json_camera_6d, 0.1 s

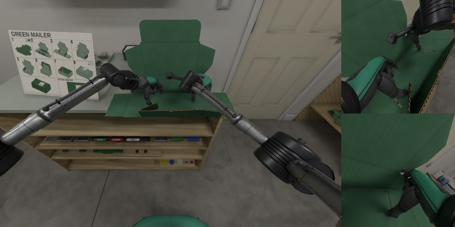R 143 -118 659, 19 43 88, 49 -82 29, 69, tips 13 -13 122, 16 99 125, 6 43 74, -10 40 66, -21 39 60. L -64 -67 576, 25 64 73, -49 73 -47, 49, tips 16 -3 124, 15 -91 125, 6 -44 74, -10 -40 66, -21 -39 59. Base. Head 0 39. Camera 1292, 0 -69 -73
{"right": {"position": [0.143, -0.118, 0.659], "rotation": [-0.848, -0.377, 0.372, 0.493, -0.819, 0.294], "gripper": 0.069, "thumb": [0.013, -0.013, 0.122], "index": [0.016, 0.099, 0.125], "middle": [0.006, 0.043, 0.074], "ring": [-0.010, 0.040, 0.066], "little": [-0.021, 0.039, 0.060]}, "left": {"position": [-0.064, -0.067, 0.576], "rotation": [0.836, 0.236, -0.496, -0.488, 0.734, -0.472], "gripper": 0.049, "thumb": [0.016, -0.003, 0.124], "index": [0.015, -0.091, 0.125], "middle": [0.006, -0.044, 0.074], "ring": [-0.010, -0.040, 0.066], "little": [-0.021, -0.039, 0.059]}, "base": [0.000, 0.000, 0.000], "head": [0.008, 0.686]}

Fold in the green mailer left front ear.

{"right": {"position": [0.146, -0.105, 0.677], "rotation": [-0.846, -0.363, 0.391, 0.484, -0.830, 0.277], "gripper": 0.054, "thumb": [0.019, -0.008, 0.123], "index": [0.017, 0.091, 0.127], "middle": [0.006, 0.044, 0.075], "ring": [-0.010, 0.040, 0.066], "little": [-0.021, 0.039, 0.060]}, "left": {"position": [-0.088, -0.086, 0.583], "rotation": [0.836, 0.233, -0.497, -0.487, 0.733, -0.476], "gripper": 0.050, "thumb": [0.016, -0.003, 0.124], "index": [0.015, -0.091, 0.125], "middle": [0.006, -0.044, 0.074], "ring": [-0.010, -0.040, 0.066], "little": [-0.021, -0.039, 0.060]}, "base": [0.000, 0.000, 0.000], "head": [0.008, 0.686]}
